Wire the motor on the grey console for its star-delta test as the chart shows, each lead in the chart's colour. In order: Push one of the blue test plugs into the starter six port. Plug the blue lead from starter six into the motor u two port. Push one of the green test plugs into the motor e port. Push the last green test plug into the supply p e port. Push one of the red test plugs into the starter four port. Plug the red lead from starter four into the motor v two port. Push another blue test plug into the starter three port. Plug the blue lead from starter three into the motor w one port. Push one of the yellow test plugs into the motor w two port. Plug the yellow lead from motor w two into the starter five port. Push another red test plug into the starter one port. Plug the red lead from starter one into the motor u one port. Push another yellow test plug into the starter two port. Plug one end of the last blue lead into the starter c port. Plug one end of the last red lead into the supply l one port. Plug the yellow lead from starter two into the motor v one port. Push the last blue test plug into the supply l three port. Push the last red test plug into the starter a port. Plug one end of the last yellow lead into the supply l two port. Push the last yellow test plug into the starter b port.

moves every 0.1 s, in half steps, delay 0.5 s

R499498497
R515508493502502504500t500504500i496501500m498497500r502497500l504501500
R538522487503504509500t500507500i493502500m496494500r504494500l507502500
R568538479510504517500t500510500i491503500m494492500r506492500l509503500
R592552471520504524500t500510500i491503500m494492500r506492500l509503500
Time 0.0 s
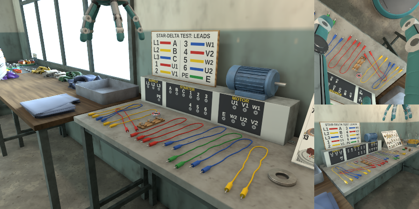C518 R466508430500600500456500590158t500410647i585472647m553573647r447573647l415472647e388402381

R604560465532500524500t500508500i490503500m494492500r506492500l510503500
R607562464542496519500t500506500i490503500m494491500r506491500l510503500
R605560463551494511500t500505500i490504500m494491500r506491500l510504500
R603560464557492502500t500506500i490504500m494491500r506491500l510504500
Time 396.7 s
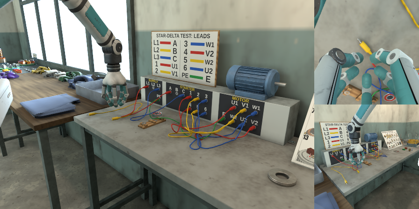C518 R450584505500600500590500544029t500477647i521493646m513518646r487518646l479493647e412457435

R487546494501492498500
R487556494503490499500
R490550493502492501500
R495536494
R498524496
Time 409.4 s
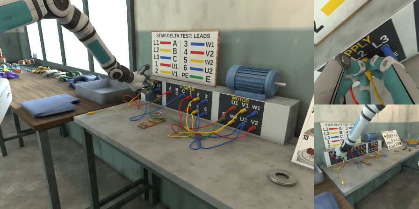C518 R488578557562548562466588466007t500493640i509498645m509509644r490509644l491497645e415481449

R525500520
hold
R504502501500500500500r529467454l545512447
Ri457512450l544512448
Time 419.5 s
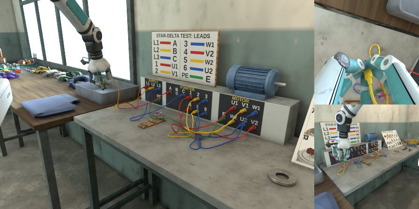C518 R434568528508596527600491503008t500491641i510497645m509510643r491510643l490497645e400450434

R585490496556568521500
R583498484552560519500
R576506477548552518500
R571514471550548519500
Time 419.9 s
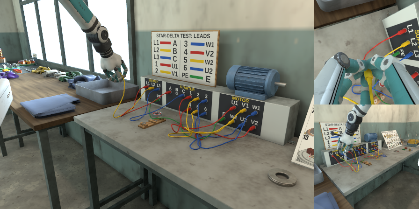C518 R453559531524582552585508448008t500491641i510497645m509510643r491509643l490497645e403445426

R580524460557554522500
R589536452561556525500t500511493i470512474m481479479l531512473
R595546456562552523500
R596554469561544517500i470512473l531512472
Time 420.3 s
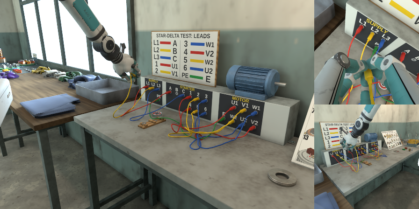C518 R472558530542563566549545425008t500491641i510497645m509510643r491509643l490497645e408447426

R593560488553534512500t500510493
R581556505540522505500
R561542513522510500500
R539528514506504499500
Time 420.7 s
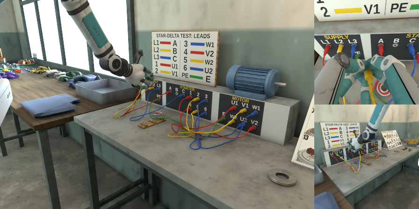C518 R492564522559543568509580441008t500491641i510497645m509510643r491510643l490497645e417454429

R519510508
Rt500513491i469510474m482478479r518479480l531510474
hold
hold
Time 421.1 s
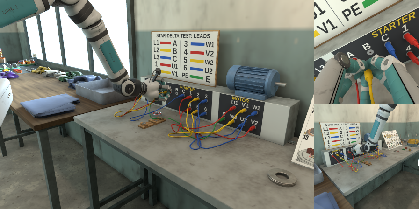C518 R511576521571525566492596472008t500491641i510497645m509510643r491510643l490497645e429473436

hold
hold
R500500500
R504500505
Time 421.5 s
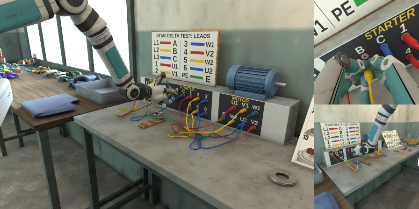C518 R515578522572524565492596473007t500491641i510497645m509510643r491509643l490497645e432480437

R505500506
R507500505
R507498505
R507496505
R507496505
R508496506
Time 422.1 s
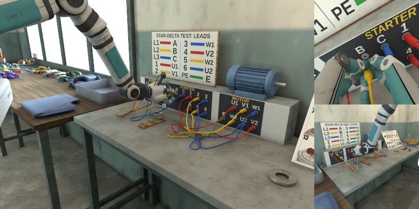C518 R516579523572524565492596473007t500491641i510497645m509510643r491509643l490497645e432480437

R508498506
R507498507
R509498508
R509498508
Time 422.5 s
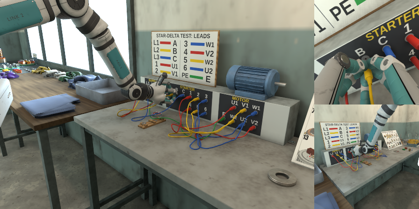C518 R517579525572524565492596473007t500491641i510497645m509510643r491509643l490497645e432482438

R509498508
R512498511
R513498513
R514498515
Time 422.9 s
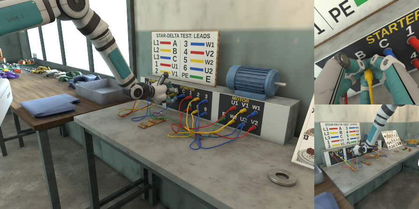C518 R519579526572524565492596473007t500492641i510497645m509510643r491509643l490497645e433483438

R501498498
hold
R500500500
hold
